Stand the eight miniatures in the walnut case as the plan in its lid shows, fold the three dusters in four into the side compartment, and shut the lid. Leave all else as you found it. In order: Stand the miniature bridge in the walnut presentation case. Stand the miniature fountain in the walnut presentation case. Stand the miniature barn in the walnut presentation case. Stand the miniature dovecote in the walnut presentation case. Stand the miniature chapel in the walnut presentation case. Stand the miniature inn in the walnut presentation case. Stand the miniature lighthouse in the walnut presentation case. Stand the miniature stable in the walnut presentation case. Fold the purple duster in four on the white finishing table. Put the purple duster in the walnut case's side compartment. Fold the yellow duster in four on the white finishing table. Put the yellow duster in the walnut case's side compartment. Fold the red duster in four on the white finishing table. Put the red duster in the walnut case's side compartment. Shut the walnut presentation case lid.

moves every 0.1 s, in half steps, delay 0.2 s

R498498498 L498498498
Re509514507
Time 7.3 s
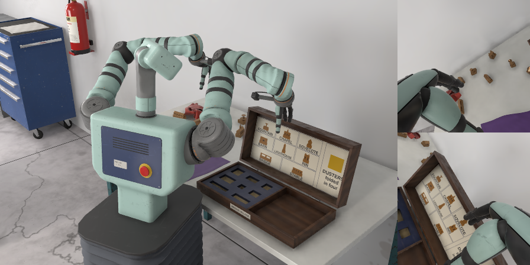C525 R565649584500600500546500589081t513490603i518589604m503590605e520606622 L505643673500600500454500411080t513510603i518411604m503411605e424611676

Re523530514
Re529538517
Re529536513
Re525532512
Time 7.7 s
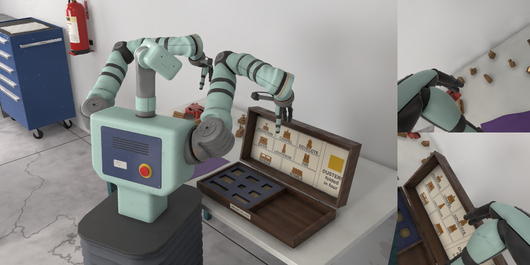C525 R565649584500600499546500589081t513490603i518589604m503590605e524610624 L505644673500600500454500411080t513510603i518411604m503411605e424611676

R498496498
L496496498
hold
hold
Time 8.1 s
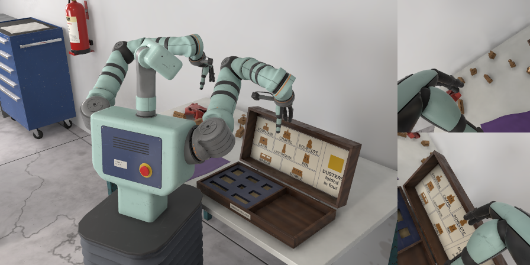C525 R566649584500600499546500589081t513490603i518589604m503590605e527614625 L505643673500600500454500411080t513510603i518411604m503411605e424611676

hold
B500500499
B499502494
B498505486
B498509477
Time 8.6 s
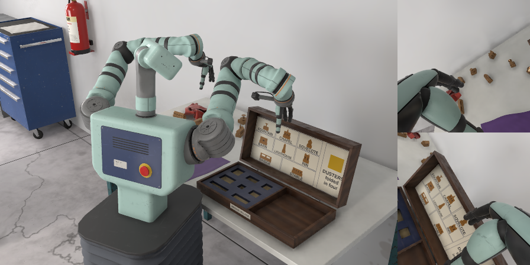C525 R566649583500600500546500589081t513490603i518589604m503590605e527614624 L505643673500600500454500411080t513510603i518411604m503411605e424611677

B497512469
B496514462
B496517454
B495520447
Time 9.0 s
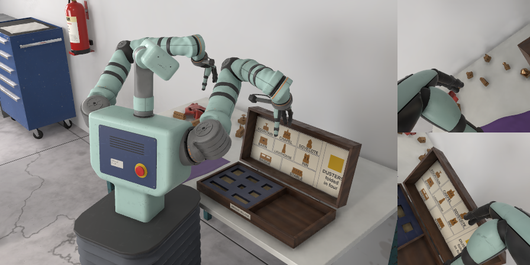C525 R562649575500600500553500585081t513490603i518589604m503590605e526614618 L509643669500600500447500415080t513510603i518411604m503411605e429611680

B495522441
B495524435
B494526430
B493527427
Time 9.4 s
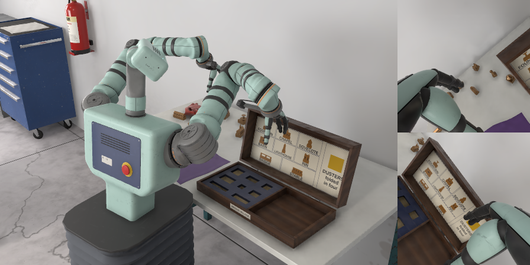C525 R552649558500600500566500575081t513490603i518589604m503590605e524614606 L516643660500600500434500425080t513510603i518411604m503411605e439611684

B493528423
B494530421
B494531419
B493530418
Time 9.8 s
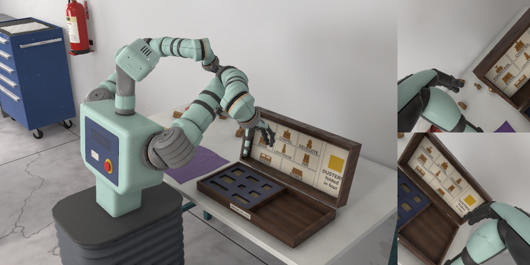C525 R535649539500600500582500558081t513490603i518589604m503590605e518614592 L522643647500600500418500442080t513510603i518411604m503411605e453611687

B493530418
B493530420
B493529422
B494528425
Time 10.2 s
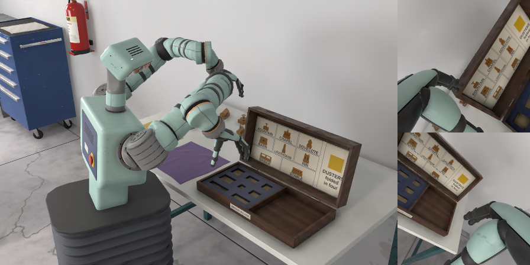C525 R511649523500600500593500536081t513490603i518589604m503590605e508614578 L526643631500600500407500464080t513510603i518411604m503411605e469611687

B494527428
B494525432
B495523438
B495521444
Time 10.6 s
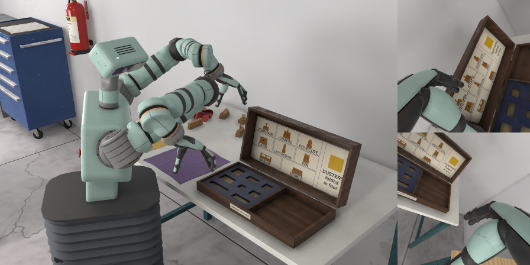C525 R487649514500600500599500514081t513490603i518589604m503590605e497614569 L525643615500600500401500486080t513510603i518411604m503411605e482611683

B495518451
B496516458
B497513465
B498510473
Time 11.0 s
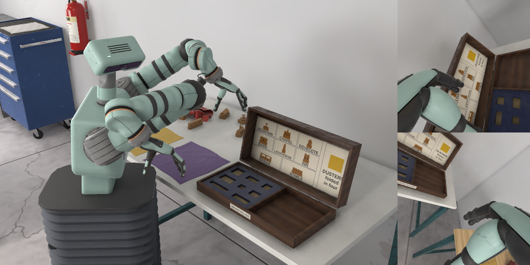C525 R468649511500600500600500497081t513490603i518589604m503590605e488614564 L523643605500600500400500503080t513510603i518411604m503411605e491611679

B498507481
B499504490
hold
hold
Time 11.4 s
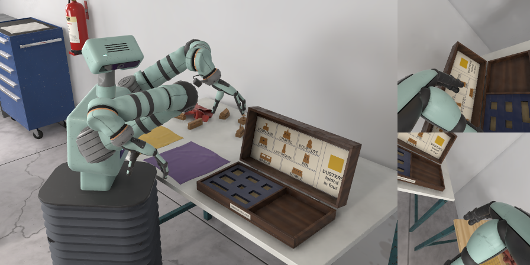C525 R460649511500600500599500490081t513490603i518589604m503590605e484614562 L521643600500600500401500510080t513510603i518411604m503411605e494611677

hold
hold
hold
hold
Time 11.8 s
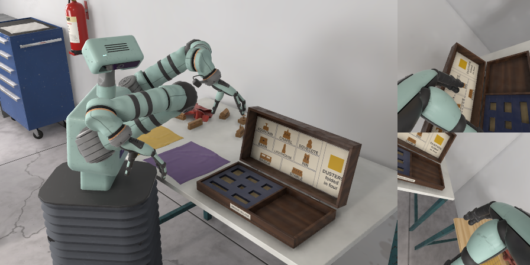C525 R460649511500600500599500490081t513490603i518589604m503590605e484614562 L521643600500600500401500510080t513510603i518411604m503411605e494611677

R498504502e504508502 L498504502e498500500
R500516502e506518503 L500518500e496502502
R502530500e508526503 L502532500e498512502
R502540500500500502500e510532501 L502542500500500502500e500520502
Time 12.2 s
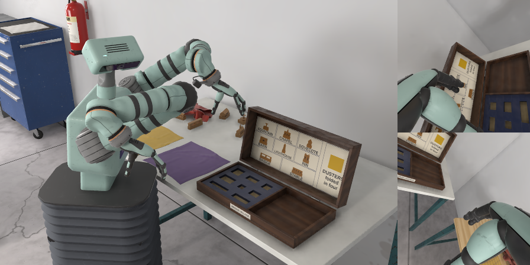C525 R460651511500600500599500490081t513490603i518589604m503590605e484615562 L521646600500600500401500510080t513510603i518411604m503411605e494611677

R502548500e512538497 L502550502e502526502
R500548502e512538495 L500548502e506530503
R498542502e510534495 L498540502e506530501
R496536502e508530497 L496536502e506530499
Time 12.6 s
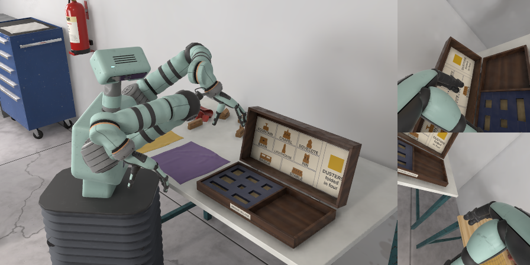C525 R461662511499600500599501490081t513490603i518589604m503590605e487622561 L522657600499600500401499510080t513510603i518411604m503411605e494616678

R496536502e510534497 L496536502e508534499
R498536502e510534497 L498538502e510536499
R500534502e508532497 L500534502e508534499
R500534500e508532497 L498532500e508534499
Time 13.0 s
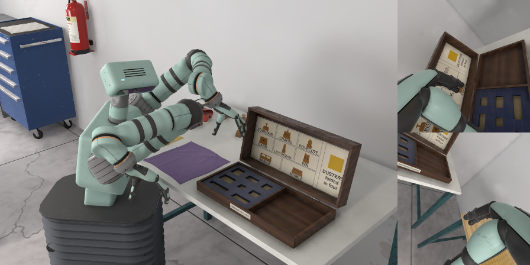C525 R461671511499600500599501490081t513490603i518589604m503590605e488629560 L522666600499600500401499510080t513510603i518411604m503411605e496623678

R496536500e508534497 L496536502e508536499
R496538502e508534497 L496538502e508536499
R496536502e508534497 L496536502e506534499
R496534502e506532497 L496534502e504532498
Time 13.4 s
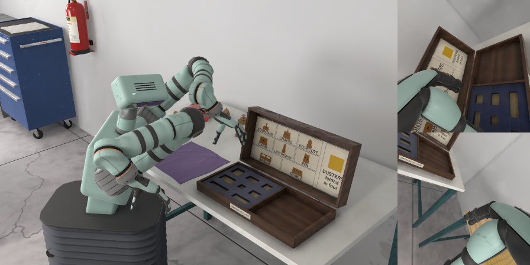C525 R461680511499600500599501490081t513490603i518589604m503590605e489635558 L522675600499600500401499510080t513510603i518411604m503411605e497630678

R494530501e502528500 L494526501e502530498
R494518503e496522504 L492514501e498526500
R492502503500500498500e495510506 L492500503500500498500e494510499
Re498502502 Le494500499
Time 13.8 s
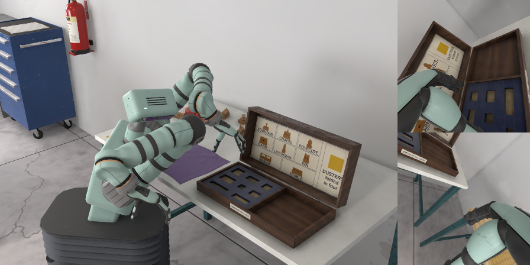C525 R460687511499600500599501490081t513490603i518589604m503590605e489639558 L522681600499600500401499510080t513510603i518411604m503411605e496636678

L494494501
hold
hold
L501504512e515516511
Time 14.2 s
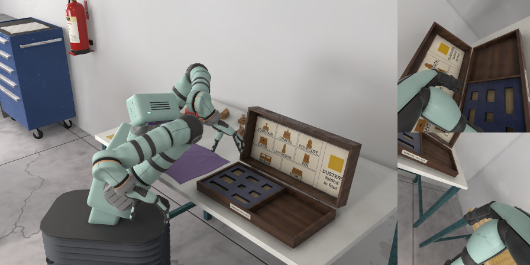C525 R459686511500600500599500490081t513490603i518589604m503590605e488639558 L521680600500600500401500510080t513510603i518411604m503411605e495635678

L499506528t500499500e520524526
R498498502 L498508544500502500500i500501500m500501500e512522543
L497510558500504500500i500502501m500502500e505522557
L496512572t500499500
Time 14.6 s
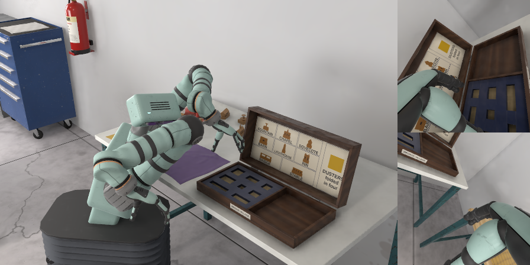C525 R460687511500600500599500490081t513490603i518589604m503590605e488639558 L521682605500600500401500511080t513509603i518411604m503411605e497638684

L496516584500502500500t500499501m500502500
L496518588502504502500
L496518590502504502500t500498501i500502500m500502500
L496516590m500502500
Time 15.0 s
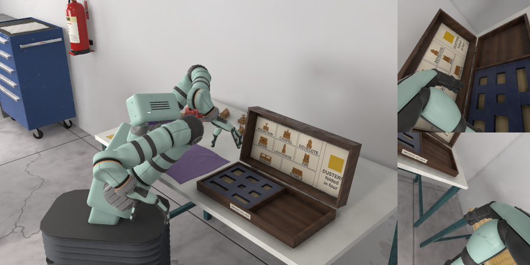C525 R460687511500600500599500490081t513490603i518589604m503590605e488639558 L521686623500600499401500514080t513508604i518413605m504413605e494644701

L496514590502504500500t500497500i500502500m500503500
L494512590t500495501i500502501m500501500
L494506590502504500500t500489502i500507502m500503501
L494500590502506502500t500498500i500503500m500501500
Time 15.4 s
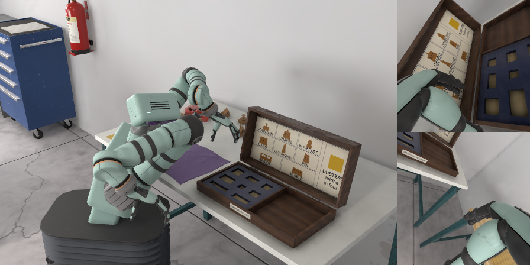C525 R460687511500600500599500490081t513490603i518589604m503590605e488639558 L520690642500600499401500516077t513505605i518415605m504415605e485654720

L492496592502506502500t500490501i500507501m500504500
L492492592500504500500t500503499i500497499m500501500
L492490590500506500500t500499500i500499500m500501500
L492492588502506500500t500489500i500507500m500505500
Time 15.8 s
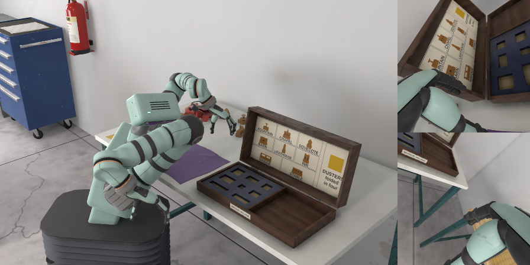C525 R460687511500600500599500490081t513490603i518589604m503590605e488639558 L519690663500600499402500520065t513497606i518421606m504418605e469665735

L494496590502506500500t500500499i500502499m500504500
L494500590502508500500i500501499
L492506590502510500500t500499500i500500499m500503500e438544515
L492512588502510500500t501485499i500509500m500507499e445546511
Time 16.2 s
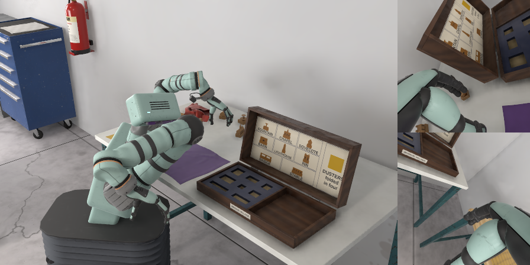C525 R460687511500600500599500490081t513490603i518589604m503590605e488639558 L518689683500600499403500526061t513496605i518423606m504422605e451675742

L492516586502512500500t500499500i500501500m500501500e449540505
L492518586502512500500t500495499i500505500m500503500e456538502
L494518586502512500500t499507500i500498500m500500501
L494518586502512500500m500501500
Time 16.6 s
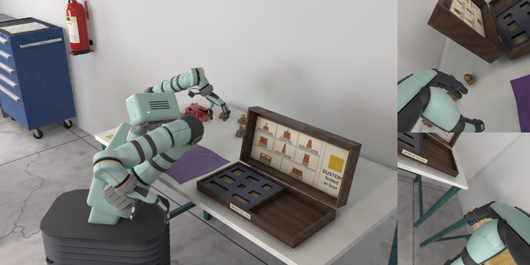C525 R460687511500600500599500490081t513490603i518589604m503590605e488639558 L516693702500600499406500535052t513491605i518427606m504425605e439685743

L492518588502512500500t500504500i500499500m500501500e478524498
L486520585502512500500e482528498
L481520583502514500500t500499500i500502500m500502500e484524497
L473522580502516500500t500496500i500502500e482522496
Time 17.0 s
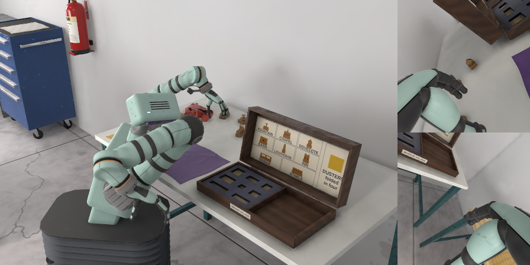C525 R460687511500600500599500490081t513490603i518589604m503590605e488639558 L515698722500600499410500544054t513494605i518427606m504427605e433691743

L465524575502518500500t501486499i500508500m500505499e484524497
L457524572502518500500t500498500i500502500m500502500
L452528570502518500500t500491499i500507499m500505499
L454526568502520500500t499504500i500499500m500501500
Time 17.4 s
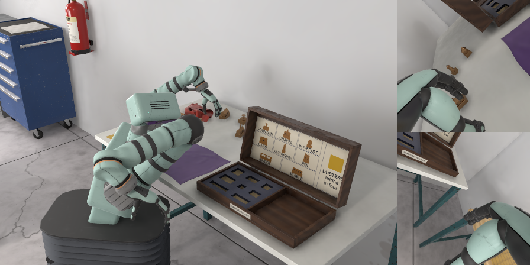C525 R460687511500600500599500490081t513490603i518589604m503590605e488639558 L508704739500600499417501555042t513486605i518432606m504430605e428697742

L456526568502520502500t500502500i500500499m500502500
L458524563502518502500t500504500i500498500
L461520555502516500500t500501500i500501500
L468516545502512500500i500501500
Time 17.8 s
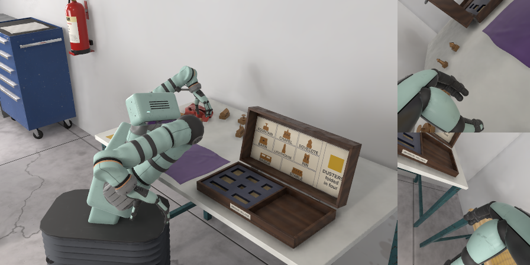C525 R460687511500600500599500490081t513490603i518589604m503590605e488639558 L498711754500600499426501567043t513488605i518433605m504432605e425698741

L473512536502510502500t500499500
L480506526502508502500
L486504519502506500500
L491500509
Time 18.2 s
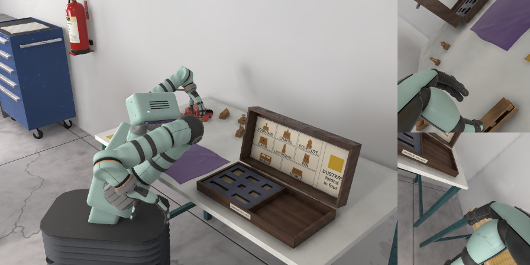C525 R460687511500600500599500490081t513490603i518589604m503590605e488639558 L492715763500600500432500573042t513488605i518434605m504433605e425697741

hold
hold
hold
hold
hold
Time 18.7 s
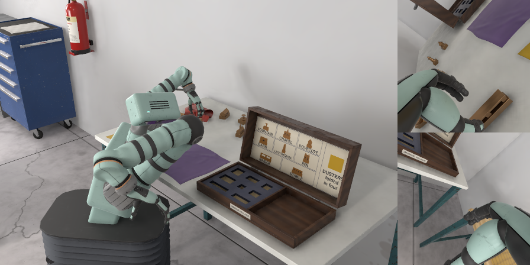C525 R460687511500600500599500490081t513490603i518589604m503590605e488639558 L491715764500600500433500574042t513488605i518434605m504433605e425696741

L498494498
hold
L498494498
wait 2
L494502497500498500500t500499500i500501500m500501500e492494497
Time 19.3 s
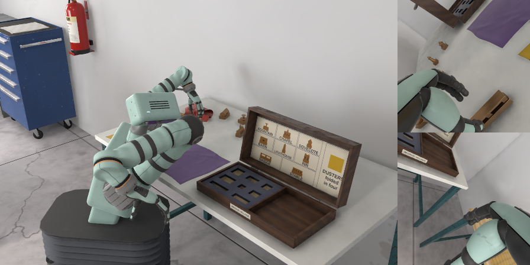C525 R460687511500600500599500490081t513490603i518589604m503590605e488639558 L491715764500600500432500574042t513488605i518434605m504433605e425696741

L492510495t500494499i500503500e486486497
L493516493500498500500t500498500i500502500m500502500e475462492
L492524497500496500500t500493499i500504500m500502500e473446490
L492526499t501484497i500511499m500506499e485460493
